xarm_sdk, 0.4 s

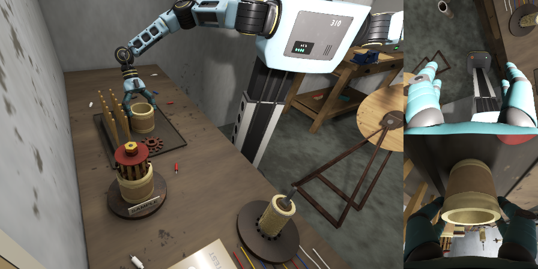R 100 -620 913, 47 30 -83, -53 85 0, 86, tips 19 -51 131, 19 51 131, -19 52 132, -19 -51 131. L 421 150 1259, 0 0 -100, 0 -100 0, 112, tips 19 66 131, 19 -66 131, -19 -66 131, -19 66 131. Base. Camera 819 -469 1390, -76 13 -63, 7 99 11
right.set_servo_cartesian([99.6, -619.7, 912.9, 179.8, 33.9, -147.8])
right.set_gripper_position(651)
right.move_thumb(18.9, -50.9, 131.0)
right.move_index(18.6, 50.9, 130.9)
right.move_middle(-18.6, 52.0, 131.6)
right.move_ring(-18.6, -50.8, 131.5)
left.set_servo_cartesian([421.4, 149.6, 1258.6, 179.9, -0.3, 0.0])
left.set_gripper_position(850)
left.move_thumb(18.6, 66.1, 131.0)
left.move_index(18.6, -66.1, 131.0)
left.move_middle(-18.6, -66.1, 131.0)
left.move_ring(-18.6, 66.1, 131.0)
base.move(0.0, 0.0, 0.0)

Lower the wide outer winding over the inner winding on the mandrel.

right.set_servo_cartesian([112.3, -607.9, 954.0, 180.1, 33.9, -147.5])
right.set_gripper_position(540)
right.move_thumb(18.8, -23.6, 130.2)
right.move_index(18.6, 9.5, 125.9)
right.move_middle(-18.6, 12.0, 127.6)
right.move_ring(-18.6, -10.9, 127.3)
left.set_servo_cartesian([421.0, 149.3, 1258.8, 179.9, -0.3, 0.0])
